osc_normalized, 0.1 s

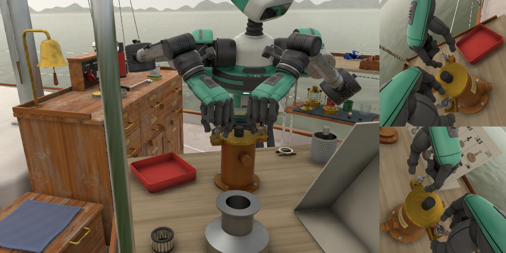R 616 -173 1032, -1 0 -100, 64 77 0, 23, tips 15 20 125, 15 74 126, 6 43 74, -10 40 66, -22 39 60. L 595 -59 1032, 1 0 -100, -54 84 -1, 23, tips 15 -20 125, 15 -73 126, 6 -43 74, -10 -40 66, -21 -39 59. Base. Camera 1340 -216 1309, -94 -3 -35, -3 100 -1

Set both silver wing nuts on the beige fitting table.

[0.000, 0.000, 0.000, 0.000, 0.000, 0.000, 0.68, 0.000, 0.000, 0.000, 0.000, -0.006, 0.000, 0.000, 0.000, 0.000, 0.000, 0.000, 0.000, 0.000, 0.000, 0.000, 0.000, 0.000, 0.000, 0.000, 0.000, 0.000, 0.68, 0.000, 0.000, 0.000, 0.000, 0.006, 0.000, 0.000, 0.000, 0.000, 0.000, 0.000, 0.000, 0.000, 0.000, 0.000, 0.000, 0.000, 0.000]
